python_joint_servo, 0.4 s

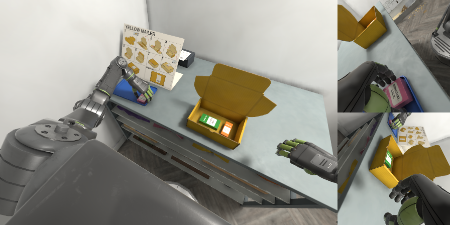R joints 1 37 11 123 70 -79 -64, 418 -264 132, 45 -2 -89, 25 96 11, 30, tips 14 24 124, 21 69 125, 4 69 125, -13 70 122, -27 72 109. L joints 32 41 -3 57 72 -100 -101, 465 426 24, 5 1 -100, -7 100 0, 61, tips 15 -9 125, 21 -84 125, 4 -84 125, -12 -86 122, -26 -83 111. Torso joints 448. Base. Head 29 54. Camera 86 36 607, 51 29 -81, 49 -87 0
right.servo_j([0.020, 0.647, 0.185, 2.141, 1.221, -1.387, -1.111])
right.gripper.move(0.030)
right.move_thumb(0.014, 0.024, 0.124)
right.move_index(0.021, 0.069, 0.125)
right.move_middle(0.004, 0.069, 0.125)
right.move_ring(-0.013, 0.070, 0.122)
right.move_little(-0.027, 0.072, 0.109)
left.servo_j([0.567, 0.710, -0.053, 1.002, 1.260, -1.745, -1.755])
left.gripper.move(0.061)
left.move_thumb(0.015, -0.009, 0.125)
left.move_index(0.021, -0.084, 0.125)
left.move_middle(0.004, -0.084, 0.125)
left.move_ring(-0.012, -0.086, 0.122)
left.move_little(-0.026, -0.083, 0.111)
torso.move(0.448)
base.move(0.000, 0.000, 0.000)
head.move(0.511, 0.946)

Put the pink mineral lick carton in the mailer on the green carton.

left.gripper.move(0.053)
left.move_thumb(0.015, -0.014, 0.125)
left.move_index(0.021, -0.085, 0.125)
left.move_middle(0.004, -0.078, 0.125)
left.move_ring(-0.012, -0.078, 0.122)
left.move_little(-0.028, -0.088, 0.109)
head.move(0.509, 0.946)
